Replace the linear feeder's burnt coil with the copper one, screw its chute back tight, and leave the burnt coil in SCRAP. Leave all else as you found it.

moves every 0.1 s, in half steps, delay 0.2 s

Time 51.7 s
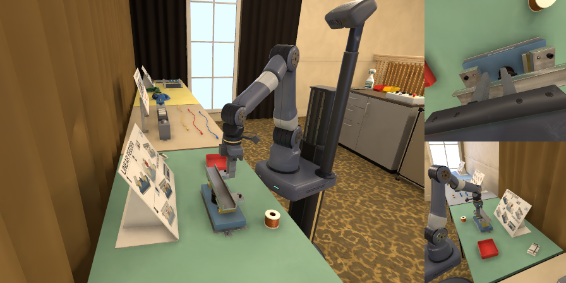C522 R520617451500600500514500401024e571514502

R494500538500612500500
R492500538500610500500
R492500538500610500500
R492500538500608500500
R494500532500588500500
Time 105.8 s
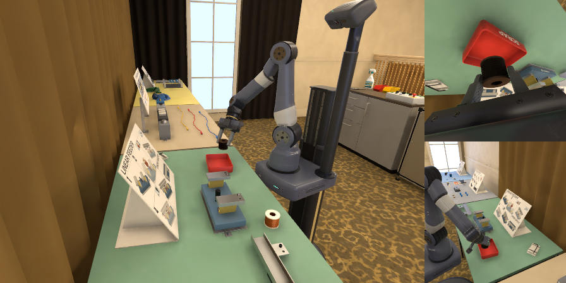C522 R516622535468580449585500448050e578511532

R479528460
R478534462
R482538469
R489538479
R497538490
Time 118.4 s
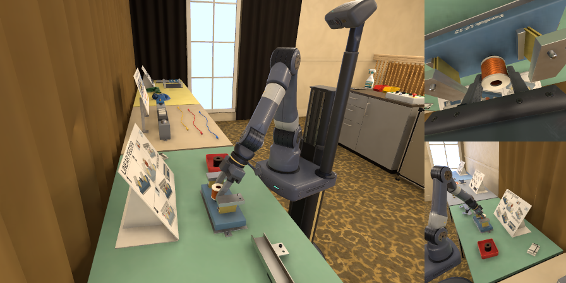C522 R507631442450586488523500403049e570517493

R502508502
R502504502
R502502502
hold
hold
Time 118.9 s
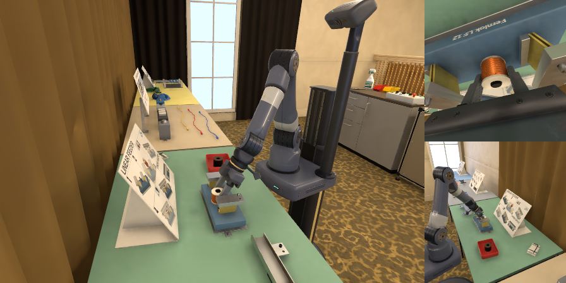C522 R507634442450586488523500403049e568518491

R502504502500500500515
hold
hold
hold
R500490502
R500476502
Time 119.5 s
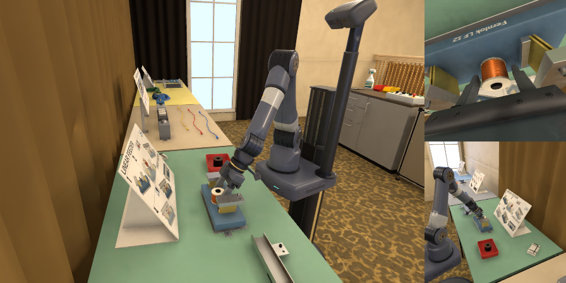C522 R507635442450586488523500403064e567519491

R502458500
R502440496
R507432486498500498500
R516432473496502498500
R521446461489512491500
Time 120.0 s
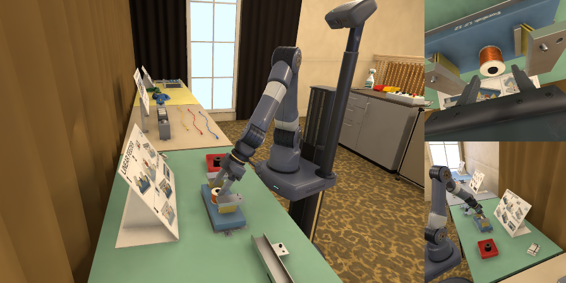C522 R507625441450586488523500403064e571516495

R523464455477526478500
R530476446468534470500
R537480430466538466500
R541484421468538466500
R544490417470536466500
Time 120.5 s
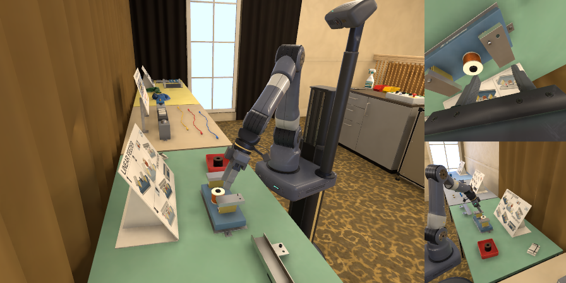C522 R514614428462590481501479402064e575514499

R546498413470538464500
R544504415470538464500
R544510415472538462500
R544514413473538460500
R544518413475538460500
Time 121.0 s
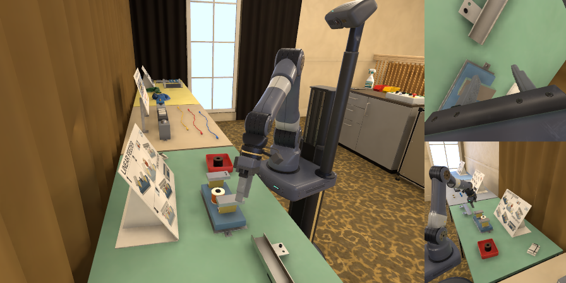C522 R526613405483592466457462418064e573517490

R542522417477536460500
R541528421477536458500
R539536422479536459500
R539540424481536457500
R539544424481536455500
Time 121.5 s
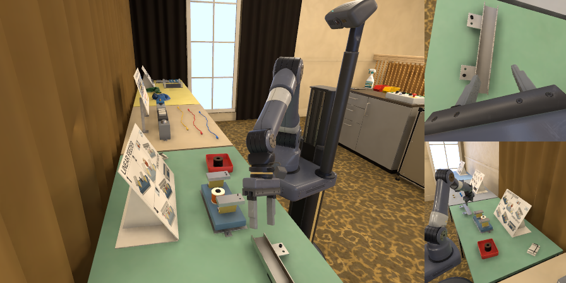C522 R538619382503586449420472447064e569524478

R532540434483532459500
R523530451488524469500
R514518471491516481500
R507508490
R502500502498502498500
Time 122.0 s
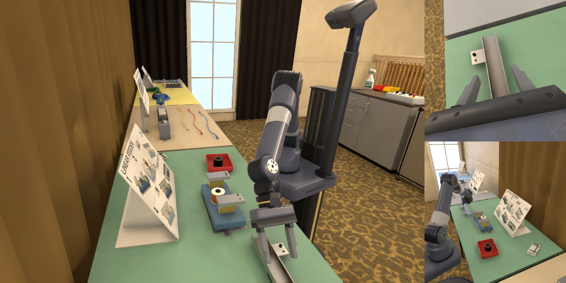C522 R547629364515575436403498475064e565535465

R500498504
hold
R500504502
R500512502
R502524502
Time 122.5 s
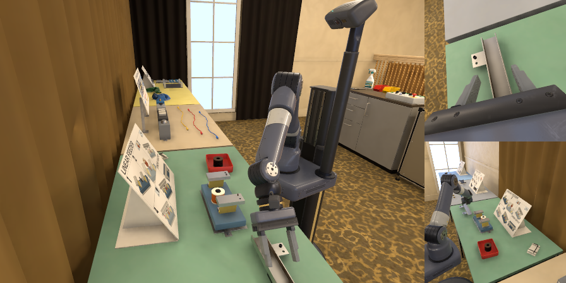C522 R547630363515574435403500477064e565536464

R502534504
R502538504
R500536502
R500532502
R500528502
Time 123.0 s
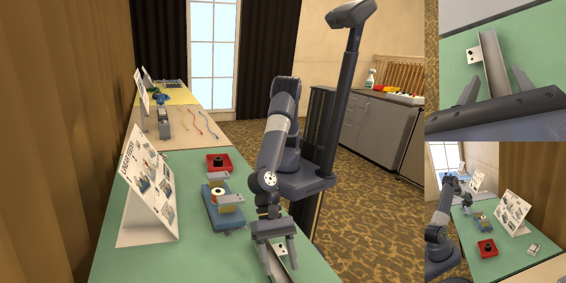C522 R547638363515574435403500477064e564539461

R500522502
R500516502
R502508502
hold
hold
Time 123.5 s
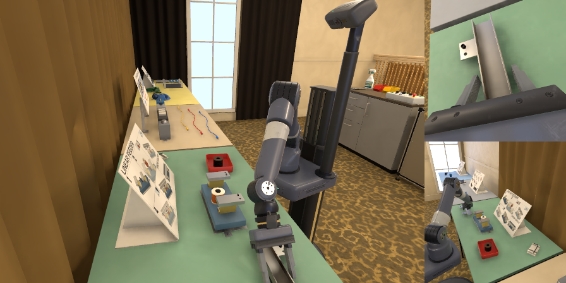C522 R547645363515574435403500477064e563543458

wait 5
R502498504500500500460
R502498504500500500460
R500498502500500500460
R500498502500500500460
R502498502500500500460
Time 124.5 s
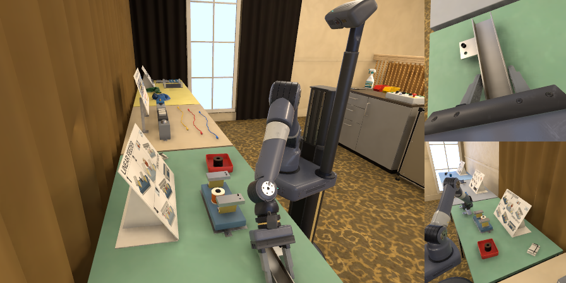C522 R547645364515575435403500477048e563543458

R502498502500500500490
R502494502500500500490
R500488502500500500490
R500470502
R500448502498500500500
R500428502
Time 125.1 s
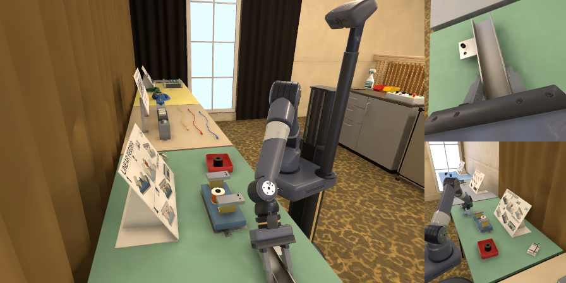C522 R547644364515575436403500477045e563542458

R500414504
R498404506
R495406512
R488422529
R474448554
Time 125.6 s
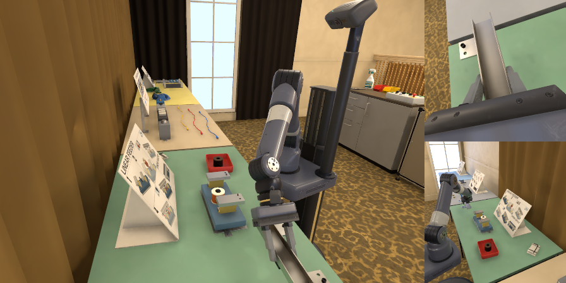C522 R547624364515575435403500477045e566534465

R465472572
R463488580
R461496582
R461498582
R461496582
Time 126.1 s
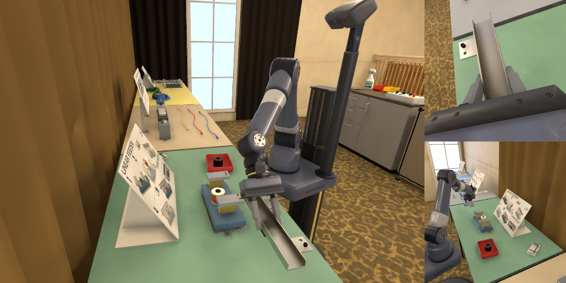C522 R539614380515574435403500477045e566525478

R461496582
R461498582
R460498584
R460498584
R460496584
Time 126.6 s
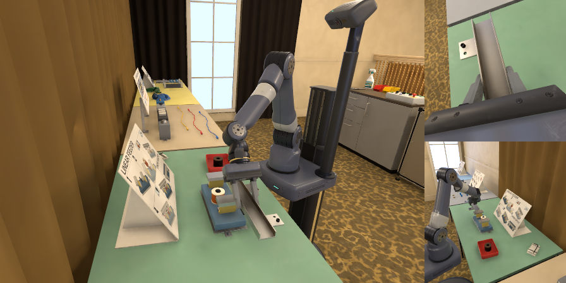C522 R528614401516574435403500477045e563520490

R461498582
R460498584
R461498582
R460498584
R463502578
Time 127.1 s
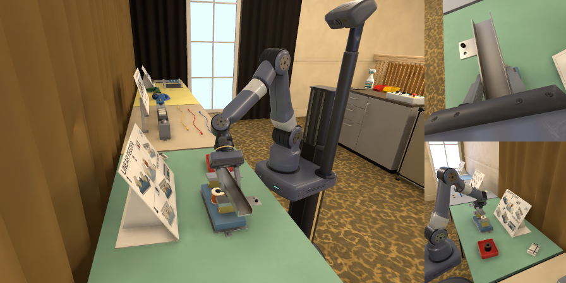C522 R517614423516574435403500477045e561518499

R467510568
R477518549
R491520521
R500514504
hold
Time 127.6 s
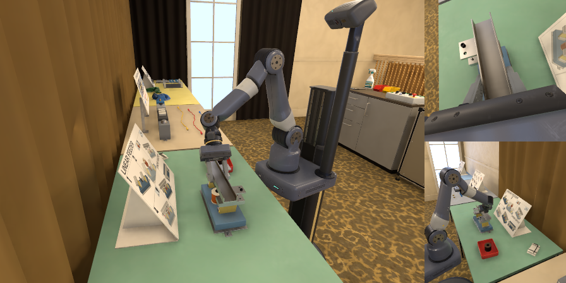C522 R509617439516574435403500477045e557518506

hold
hold
R500500504
R500502504
R500506502
R500506502
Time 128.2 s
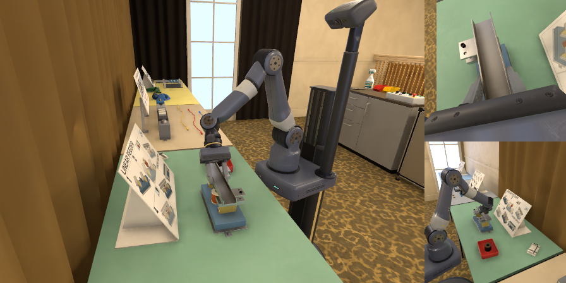C522 R509619439515574435403500477045e556519505

R500506502
R500506504
R502506504
R502506502
R500506502
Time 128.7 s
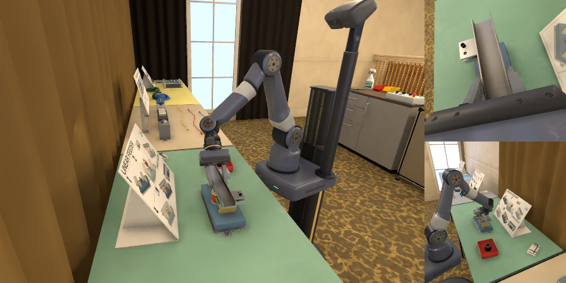C522 R509622439516574435403500477045e554520504

R500504502
R500502502
R502502502
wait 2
R502504502500498500511
hold
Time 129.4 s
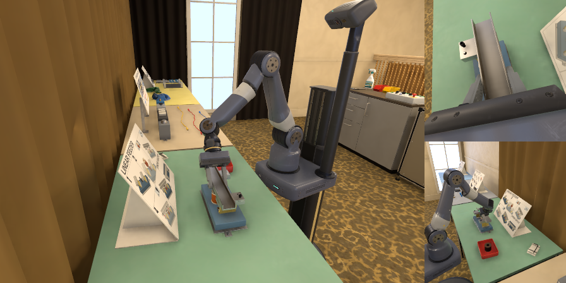C522 R509624439516574435403500477045e553520504

hold
hold
R500492500
R500478502
R503462508500498504500
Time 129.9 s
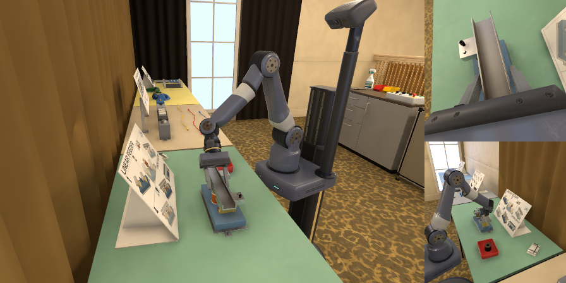C522 R509624439516574435403500476056e552520504

R507450516499492508500
R509458519499478516500
R505478514500462528500
R503494508500452536500
R504498506497450538500
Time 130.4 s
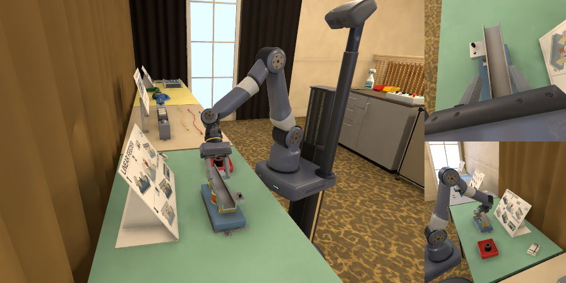C522 R510615442516575436407491465056e558517507

R503498508498450536500
R503496508500448536500
R503496508500448534500
R503498510498448534500
R503498510498448534500
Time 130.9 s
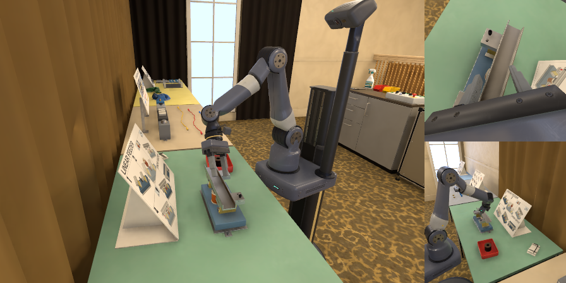C522 R510614444518581444441463428056e560516507

R503498510498446532500
R503500512498446532500
R501500514498446532500
R497500516498444532500
R493498518498446532500
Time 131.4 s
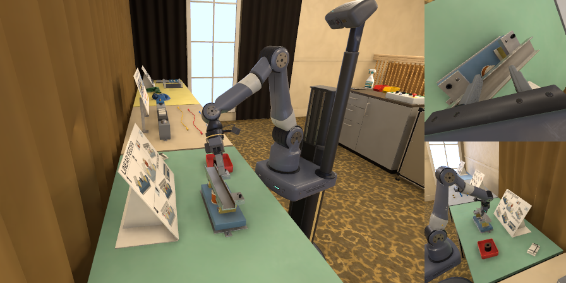C522 R513614446520585451495451413055e561516507

R491498519498446534500
R499500514498444530500
R503498512498444528500
R503498514498444528500
R505498514498444526500
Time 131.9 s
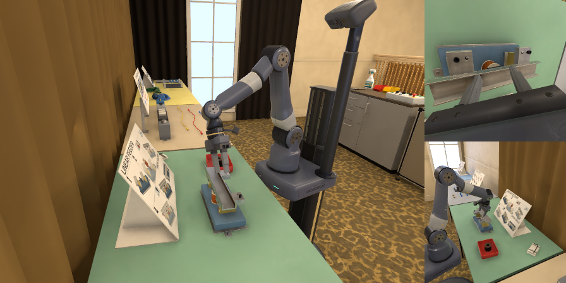C522 R512614450519589459552455427056e563515507

R505498512500442526500
R505498512500442524500
R505498514499442522500
R503498514499442522500
R503498514499442522500
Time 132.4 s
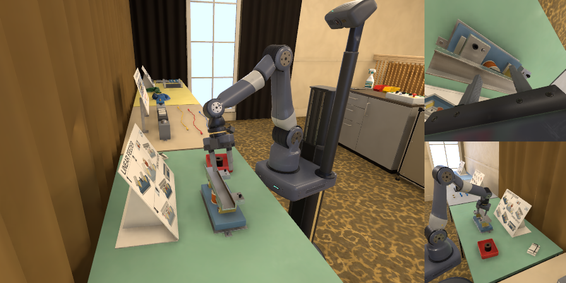C522 R513613453517593467590472468056e565515508

R503498512501442522500
R503498512501442520500
R503498512501442518500
R503498514501440518500
R505498514501438518500
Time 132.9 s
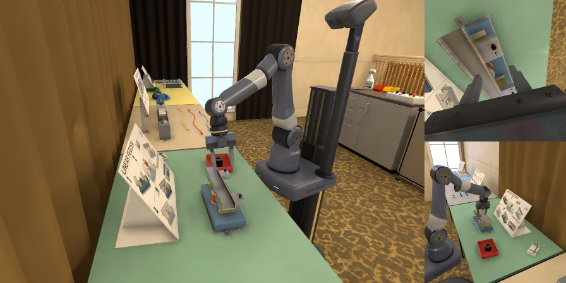C522 R514613457515596475597490521056e567514508

R505498514501440518500
R503498514501442516500
R503498514503440514500
R503498514503438514500
R503498512503438514500
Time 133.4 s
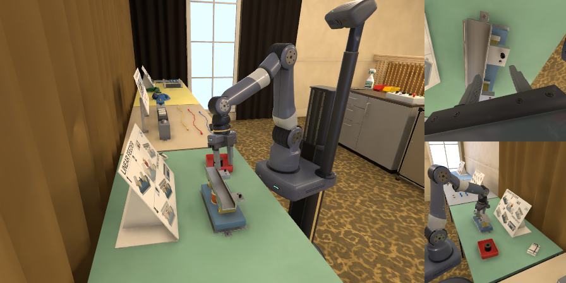C522 R515613460511598483571504570056e570513509

R503498514503438512500
R503498514505438512500
R503498514505440510500
R503498512505440510500
R503498512505440508500
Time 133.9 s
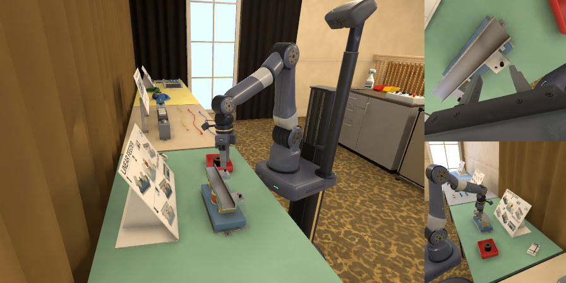C522 R515613463506599492520507598056e572513510

R503496514507440509500
R501496512508446507500
R501498510506458504500
R502500506502472504500
hold
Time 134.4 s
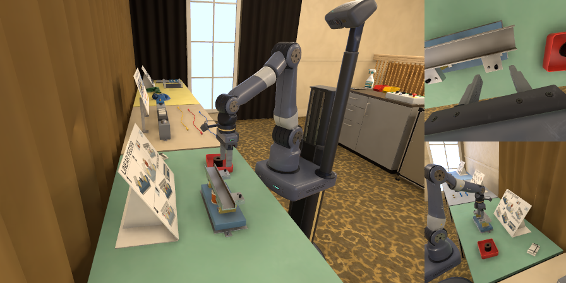C522 R516612466501600499466501594056e574512510

R500498502500498500500
hold
hold
hold
hold
R500502500
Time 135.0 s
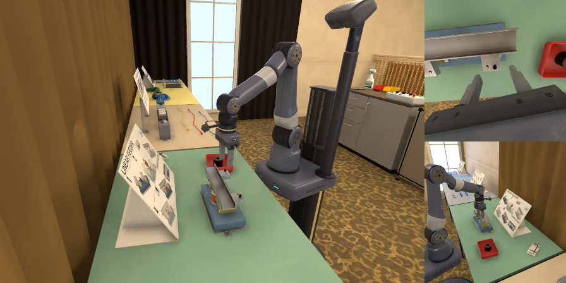C522 R516612467500600500459500591056e575512511

hold
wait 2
R500502502500500500466
R500508502
R500514500
R502516500
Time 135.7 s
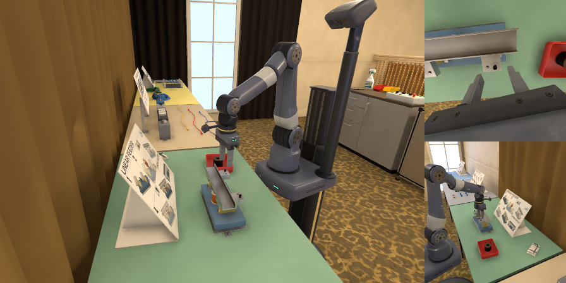C522 R516613467500600500459500591046e575512510

R502518502
R500518502
R500518502
R500518502
R500514500
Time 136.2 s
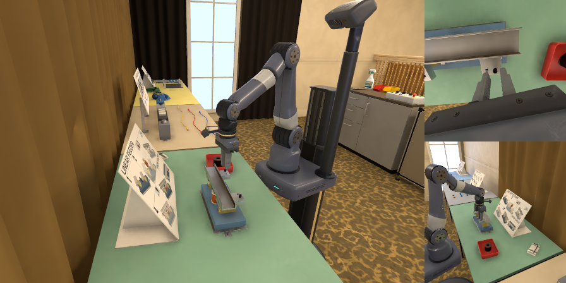C522 R516617467500600500459500591022e573513509

R500510500
hold
R500502502
hold
hold
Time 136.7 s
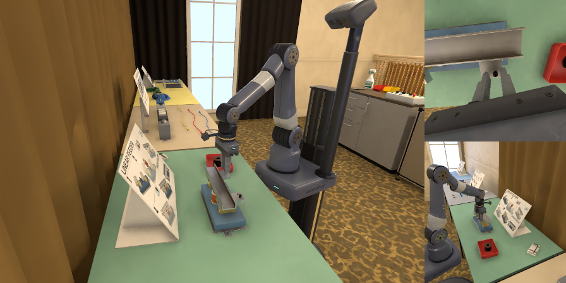C522 R516620467500600500459500591022e571513508

R502498502500506500478
R502498502500518500500
R500498502500554500500
R500500500500590500500
R500500502500606502500
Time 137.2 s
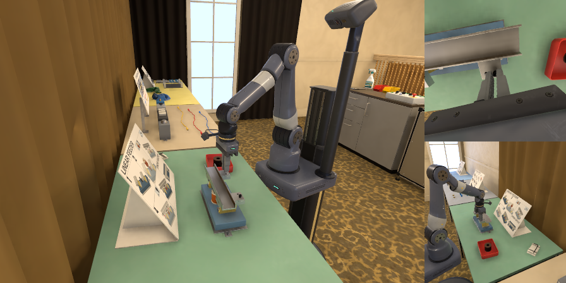C522 R516620467500600500469500595009e571513508

R500500502500610502500
R500500502498612500500
R500500502498612500500
R500500502500610500500
R500500504500610500500
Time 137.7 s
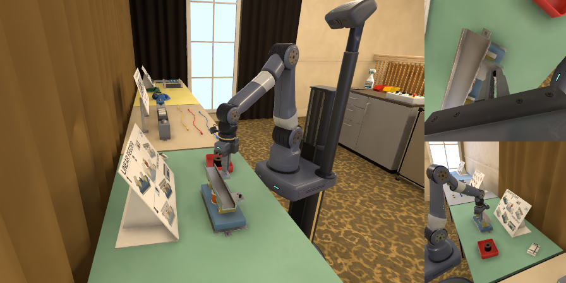C522 R516621467500600500564500577008e571513508

R500500504500612500500
R500500504500612500500
R502500504500612500500
R502500504500610500500
R502500504500610498500
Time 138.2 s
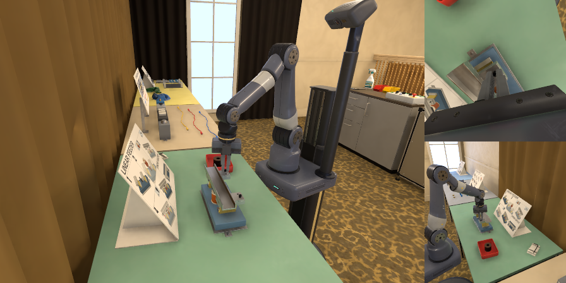C522 R516621467500600500599500485008e571513508

R502500504500608498500
R502500504500612500500
R504500502500612500500
R504500502498610500500
R504500502498612500500
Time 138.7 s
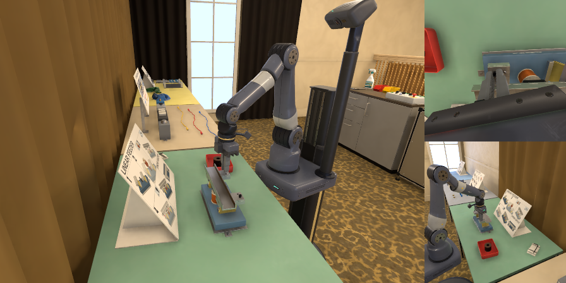C522 R516621467500600500537500407008e571513507

R504500502500610500500
R504500502500610498500
R504500502498610498500
R502500500498610500500
R502500500500612500500
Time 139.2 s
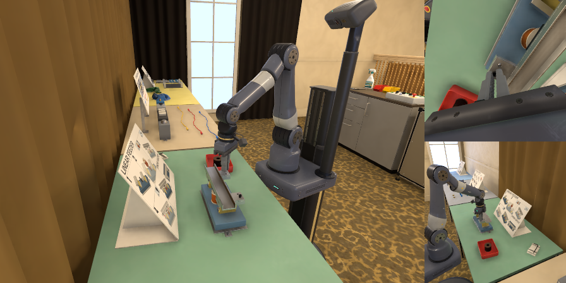C522 R516621467500600500439500421008e571513508

R502500500500610500500
R502500500498612500500
R502500500498612500500
R502500500498612500500
R500500500500602500500
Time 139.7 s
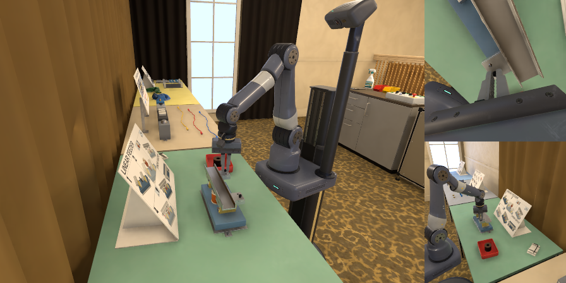C522 R516621467500600500401500513008e571513508

R500500500500566500500
R500500500500524500500
hold
hold
R500500500500452502510
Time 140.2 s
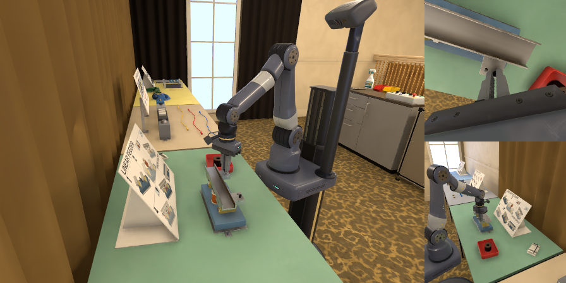C522 R516621467500600500426500567008e571513508

R500498500500406500507
R500498502500390500500
R500498502500390500500
R502498502500388500500
R500500502500388500500
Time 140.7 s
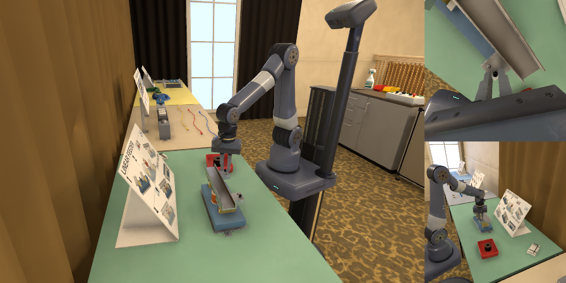C522 R516621467500600500400500508015e571513508

R500500502500390500500
R500500502500388500500
R502498500500388500500
R500498500500386500500
R500500502502388500500
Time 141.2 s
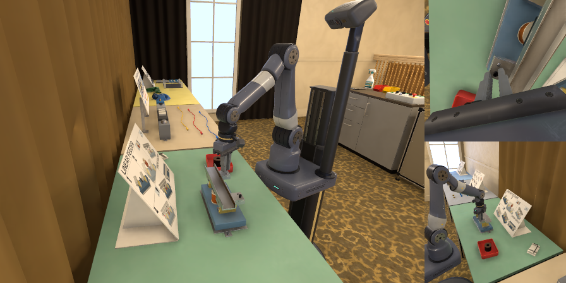C522 R516621467500600500443500418015e571513508

R500500502502388500500
R502500502500388500500
R500498502500390500500
R500498502500390500500
R500500500502388500500
